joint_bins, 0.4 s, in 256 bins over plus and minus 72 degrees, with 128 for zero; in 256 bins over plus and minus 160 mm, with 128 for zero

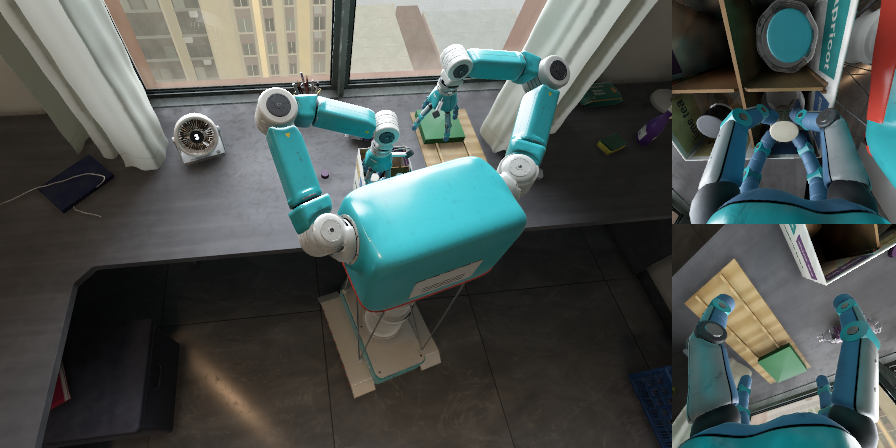R joints 97 67 -59 123 116 -100 81, 342 -203 1077, 0 -1 -100, 100 0 0, 126, tips 0 -71 123, 71 0 123, 0 70 123, -71 0 123. L joints 114 34 -82 123 -69 74 -41, 262 25 985, -1 1 -100, -87 -50 1, 24, tips 0 18 123, 17 0 121, 0 -20 123, -20 0 123. Torso joints 394. Base. Camera -351 424 1930, 46 -21 -87, -35 -94 4

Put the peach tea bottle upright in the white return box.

128 128 128 128 128 128 128 255 128 128 128 128 128 128 128 128 128 128 128 128 127 127 127 128 127 127 129 17 128 126 127 127 128 128 127 130 126 130 128 126 128 128 128 128
